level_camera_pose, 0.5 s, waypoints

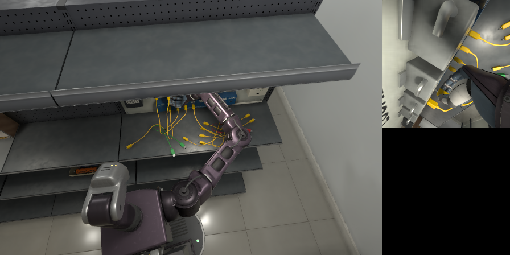R -111 754 615, -98 7 17, 8 99 6, 8, tips 13 26 105, 17 47 106, 3 47 106, -10 44 102, -23 41 92. Base. Camera 2001, -1 87 50, 100 1 0
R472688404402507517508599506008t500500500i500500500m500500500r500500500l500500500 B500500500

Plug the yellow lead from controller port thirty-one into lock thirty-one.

R472688406402507517508599506000t505539479i499475488m501488494r500497499l500499500
